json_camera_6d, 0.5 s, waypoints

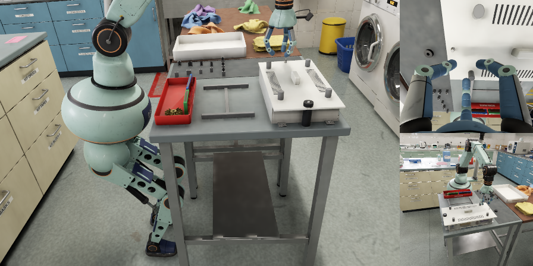R 294 -297 1158, 7 84 53, -50 49 -71, 42, tips 0 -29 147, 25 15 146, -25 14 146. Base. Camera 513, -7 -84 -54
{"arm": {"position": [0.294, -0.297, 1.158], "rotation": [0.865, 0.217, -0.452, -0.497, 0.493, -0.714], "gripper": 0.042, "thumb": [0.000, -0.029, 0.147], "index": [0.025, 0.015, 0.146], "middle": [-0.025, 0.014, 0.146]}, "base": [0.000, 0.000, 0.000]}

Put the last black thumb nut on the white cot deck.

{"arm": {"position": [0.291, -0.339, 1.268], "rotation": [0.997, -0.029, -0.071, -0.044, 0.544, -0.838], "gripper": 0.042, "thumb": [0.000, -0.029, 0.147], "index": [0.025, 0.015, 0.146], "middle": [-0.025, 0.014, 0.146]}, "base": [0.000, 0.000, 0.000]}
